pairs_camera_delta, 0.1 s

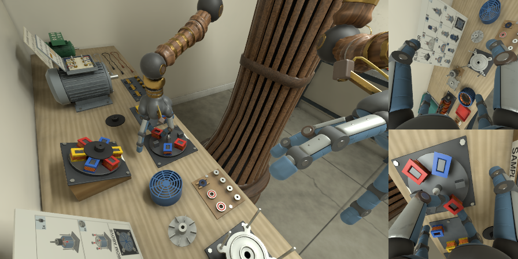R -155 6 780, -9 74 67, -89 -36 28, 35, tips 0 -27 178, 116 0 177, 0 28 178, -116 0 177. L 187 97 268, -63 72 28, -20 -51 84, 195, tips 0 110 179, 110 0 179, 0 -110 179, -110 0 179. Base. Camera 590, 8 -74 -67

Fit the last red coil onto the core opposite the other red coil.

R: position x=+0 y=+4 z=+4 grip=-15 thumb thumb_x=+0 thumb_y=+10 thumb_z=-5 index index_x=+1 index_y=+0 index_z=-1 middle middle_x=+0 middle_y=-14 middle_z=-7 ring ring_x=-1 ring_y=+0 ring_z=+0 | L: position x=+0 y=+0 z=+0 | base forward=+0 left=+0 turn_left=+0.0
